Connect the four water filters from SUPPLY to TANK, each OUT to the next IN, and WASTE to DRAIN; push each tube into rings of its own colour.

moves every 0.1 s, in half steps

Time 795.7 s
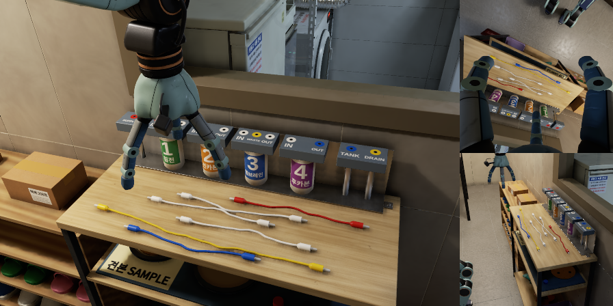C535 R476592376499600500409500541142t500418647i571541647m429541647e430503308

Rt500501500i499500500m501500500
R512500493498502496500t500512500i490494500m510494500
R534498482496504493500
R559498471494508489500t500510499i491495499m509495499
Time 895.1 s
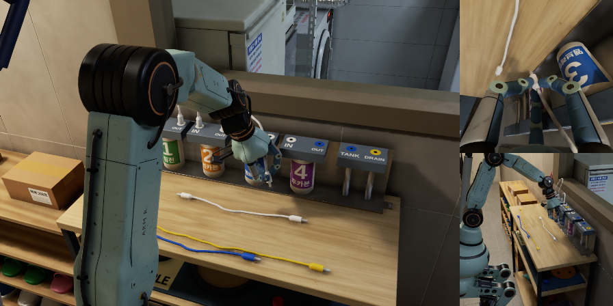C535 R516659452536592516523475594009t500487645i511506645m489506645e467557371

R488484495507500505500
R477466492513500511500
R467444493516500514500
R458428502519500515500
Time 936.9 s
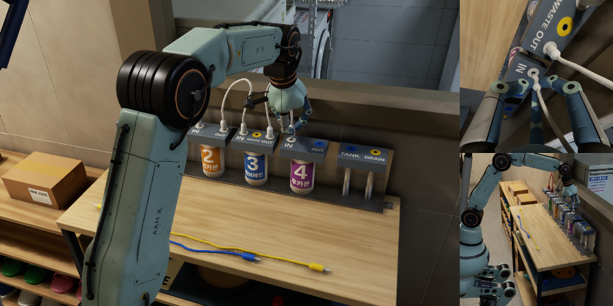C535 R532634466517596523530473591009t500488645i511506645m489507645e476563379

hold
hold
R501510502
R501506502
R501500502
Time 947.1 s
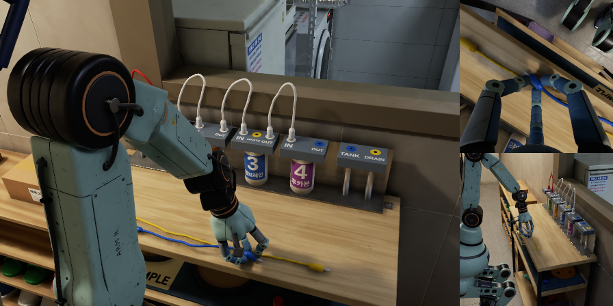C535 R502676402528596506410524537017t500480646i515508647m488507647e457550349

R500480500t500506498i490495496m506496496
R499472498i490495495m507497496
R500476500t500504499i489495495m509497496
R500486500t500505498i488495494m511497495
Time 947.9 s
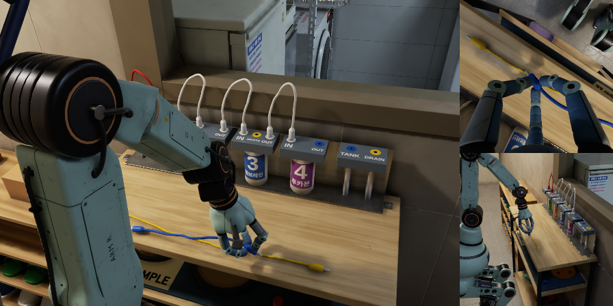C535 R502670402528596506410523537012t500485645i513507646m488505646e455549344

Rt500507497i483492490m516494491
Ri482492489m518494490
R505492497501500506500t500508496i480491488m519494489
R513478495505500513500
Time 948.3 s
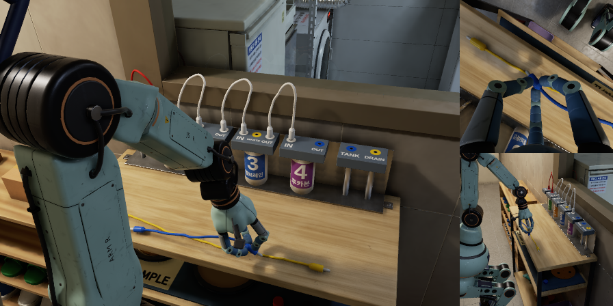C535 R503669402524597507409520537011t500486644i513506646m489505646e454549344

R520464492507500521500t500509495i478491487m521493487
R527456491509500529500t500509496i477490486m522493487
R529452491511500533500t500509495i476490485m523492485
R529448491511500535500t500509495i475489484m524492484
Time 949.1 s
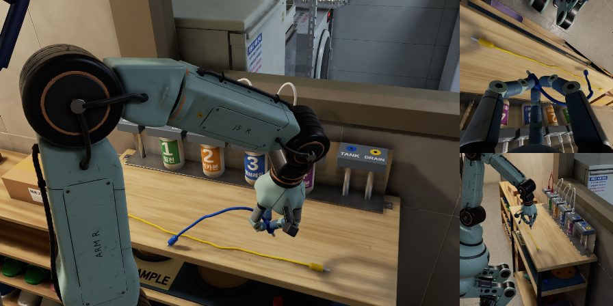C535 R514648399477595523412470536009t500488643i512507646m489505646e455550353

R544454502511500533500
R555456514509500534500
R568460530509500534500i471488480m528491481
R579464542509500529500t500510495
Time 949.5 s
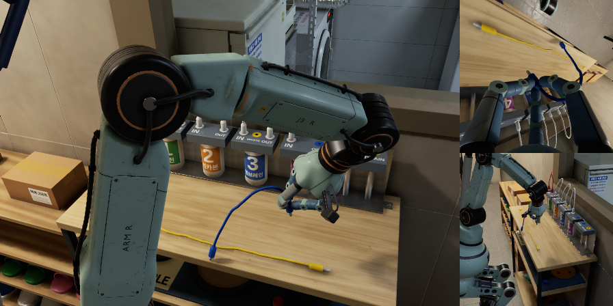C535 R527637403455584530422447533009t500488643i512507646m489505646e473554360

R583472551509500525500
R582478556507502521500
R584480560507502521500
R583480563508502519500t500509495i470488479m529492480
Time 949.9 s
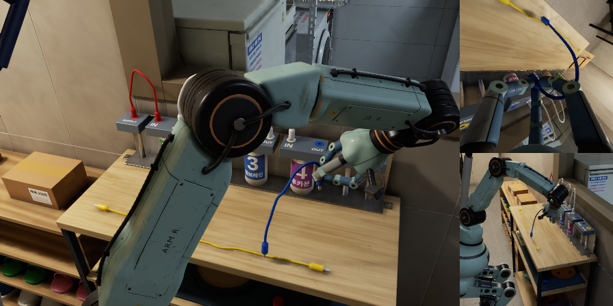C535 R545631416442574534432433530009t500488643i512507646m489505646e497566366

R578484567507510517500
R568488573505518513500
R555492579505526509500
R539498579503532505500t500508496
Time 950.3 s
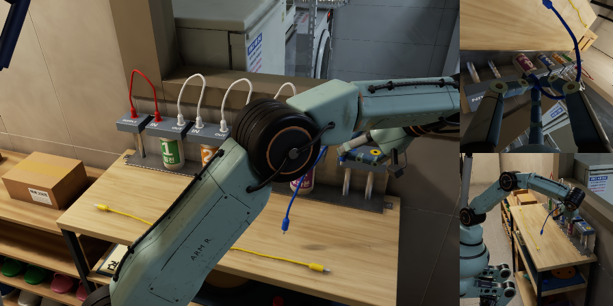C535 R559628431442568545442427536009t500488643i512507646m490505645e514580371

R528500575502536504500
R522502568501538502500
R518506556500538500500i470488478m529492479
R514510544500538500500
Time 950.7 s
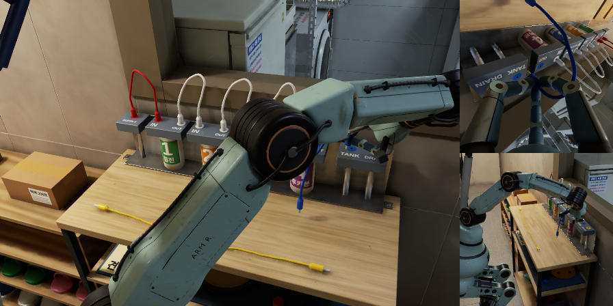C535 R565628445455567559455426550009t500488643i512507646m490505645e514581373

R512512536500536500500t500507496i470489478m530492479
R511510530500534500500
R510508524499530498500
R508506519501524497500t500507497
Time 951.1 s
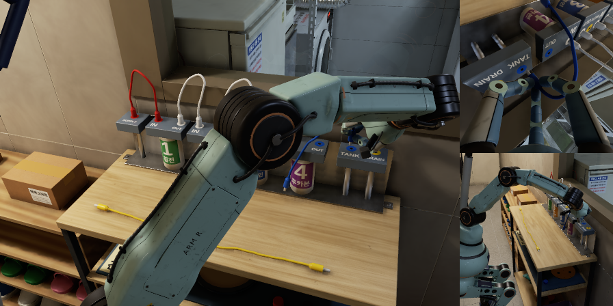C535 R568630451471567568468426559009t500488643i512507646m490505645e508576373

R504504512500514500500
R503502505500508500500t500506497i469489478
R502502504
Rm530493479
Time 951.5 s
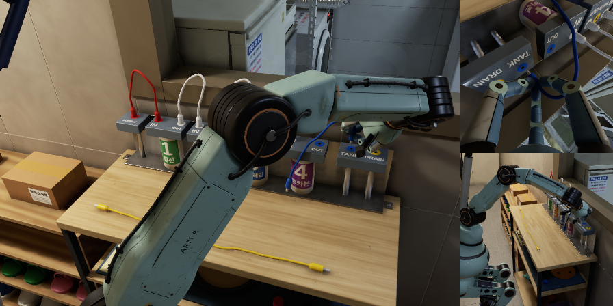C535 R568631452475567570471426560009t500488644i512507646m490505645e506575373

hold
hold
Ri469490478
Rt500505498
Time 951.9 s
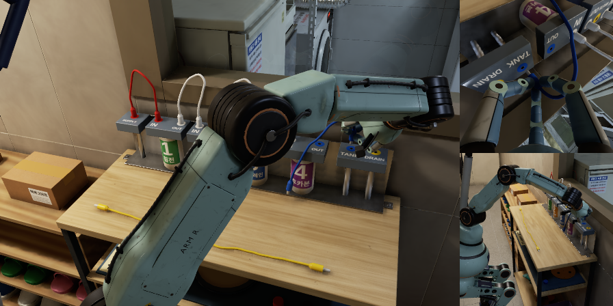C535 R568631452475567570471426560009t500488643i512507646m490505645e506575373

Rm531493479
hold
Ri468490477
hold
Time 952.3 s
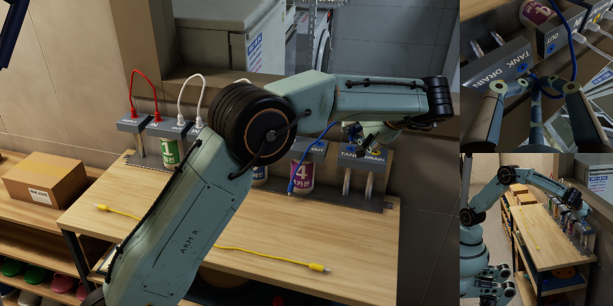C535 R568631452475567570471426560009t500488644i512507646m490506645e506575373

R499502503495500498500
R500504504490502494500m531493478
R500506504486502491500t500505498
R500504504487502493500
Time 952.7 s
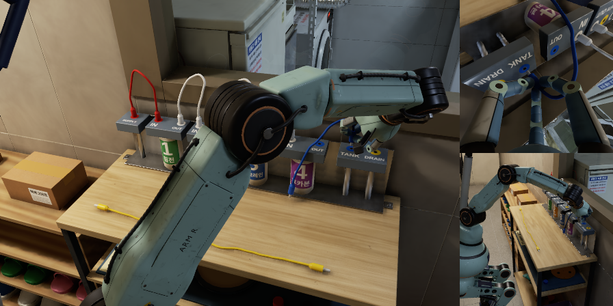C535 R568632453478573565468432566009t500488644i512507646m490506645e505574374

R502506504493500495500t500504498
R500510500
R500516500
R500518500
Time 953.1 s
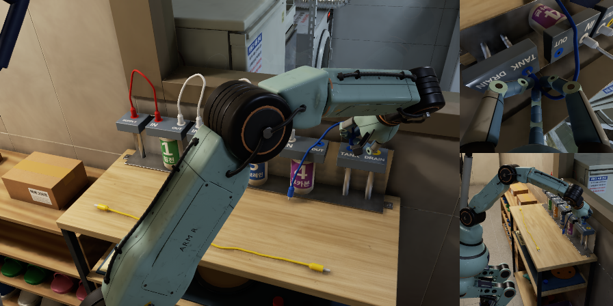C535 R568634453479575563467434567009t500488644i512507646m490506645e505574375

R500520500i469491478m529494480
R501524502t500514493i476484483m522486484
R501518502
Rt500513493
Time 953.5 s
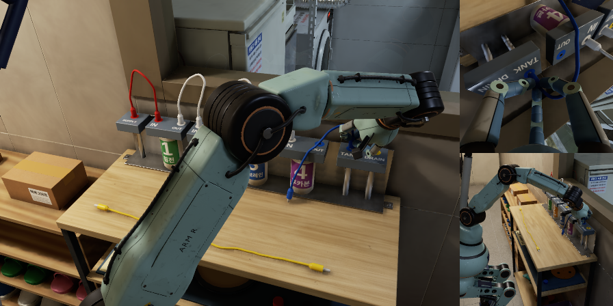C535 R568636453480575564467434567007t500490643i511509645m491506645e505575375

Rm523486483
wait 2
R500512504t500507496i482487488m516489489
R500508504498502501500t500498501i496495497m503497498
R498506505494508501500t500492503i505501500m493503501
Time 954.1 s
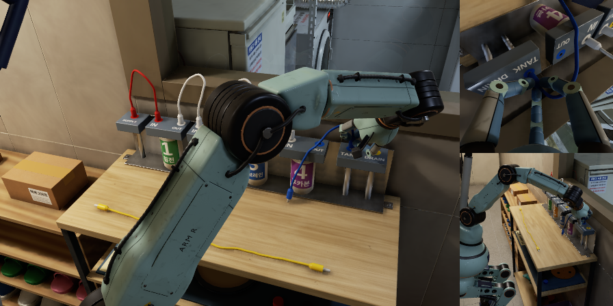C535 R568636453480575563468434568009t500488644i512508646m490506645e505574375

R498506505487514500500t500491504i507502501m491504502
R498504505480518501500t500491503i507502501m491504502
R497500504478522500500i505501501m496502501
R496498505477524499500t500499500i501500501
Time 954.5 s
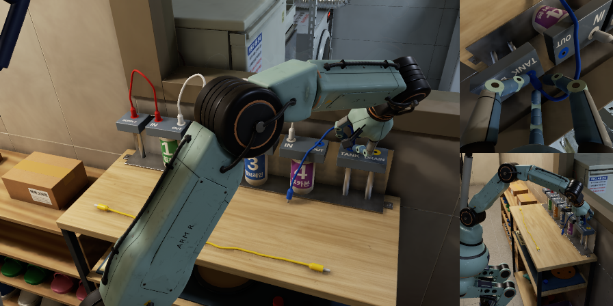C535 R568637454488584553479445581026t500478647i519510646m482510647e502573376

R496496505475526500500t500501500i499500500
R498498505475526500500m501500500
R498500505477524499500
R497498504481520499500
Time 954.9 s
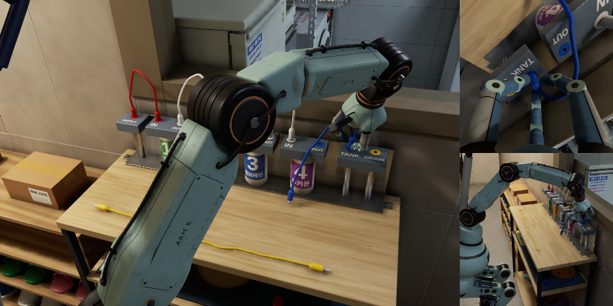C535 R568636454498592539495461592024t500480647i517510646m483510647e499573379

R497498504486514499500
hold
R498500501497502499500
R500500500
